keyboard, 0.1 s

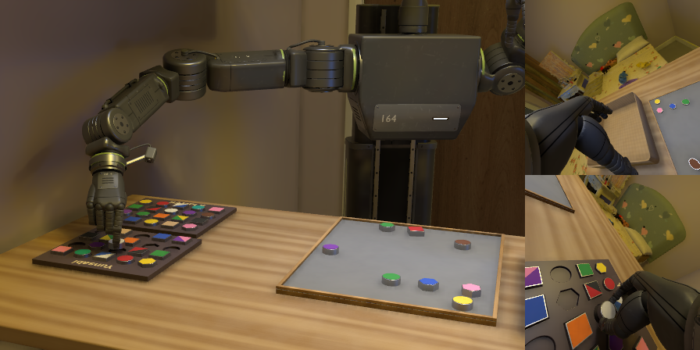R -251 383 1145, 0 100 0, 17 0 -99, 15, tips 12 20 104, 12 58 106, 6 37 56, -8 35 50, -18 34 45. L 423 42 1145, 0 100 0, -5 0 100, 81, tips 13 10 103, 18 -89 104, 3 -90 105, -11 -90 102, -24 -88 86. Base. Camera 415, 0 23 97, 100 -1 0

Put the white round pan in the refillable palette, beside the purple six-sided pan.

R> f2 x15
